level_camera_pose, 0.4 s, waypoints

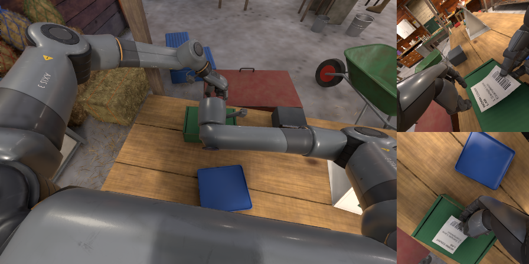R 69 521 343, 11 59 80, -5 80 -59, 0, tips 17 47 121, 25 58 124, 6 58 123, -14 43 56. L 77 498 458, -1 100 -7, -100 0 7, 17, tips 17 -23 124, 26 -69 125, 6 -44 75, -13 -40 67. Base. Head 9 59. Camera 634, 0 86 51, 100 0 0
R517630336511559580495580441000t500500500i500500500m500500500r500500500 L519625365499600493400500507017t500500500i500500500m500500500r500500500 B500500500 E500500

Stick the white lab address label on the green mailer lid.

Rt504522488i499486494m500488494
